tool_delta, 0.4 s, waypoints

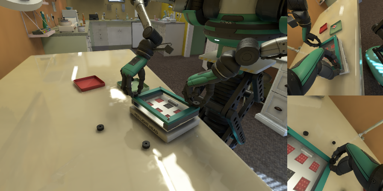R -34 283 553, 0 100 1, -76 1 -65, 21, tips 18 27 124, 24 64 125, 6 62 124, -10 43 56, -22 42 51. L 186 282 478, 0 100 1, 77 1 -64, 21, tips 15 -28 124, 24 -65 125, 5 -63 124, -10 -43 56, -22 -42 51. Base. Camera 380, 0 47 88, 100 -1 0

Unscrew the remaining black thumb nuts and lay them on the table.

R500501498500501566516t498494500i500510500m500509501r500499504l501498506 L500500497499500502516t500509500i500494500m500491500r500501504l501503504 B500500500
